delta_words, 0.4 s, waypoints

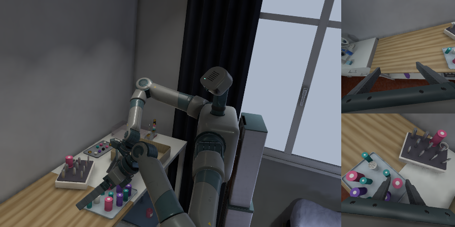R -242 963 1456, -43 90 -8, -19 0 98, 52. L -211 689 891, -68 73 -2, 21 22 95, 128. Base. Camera 1059, 4 36 93, 99 -10 0

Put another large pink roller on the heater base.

R down 44 near 1 tipaway 0 L right 0 tipaway 0 B500500500
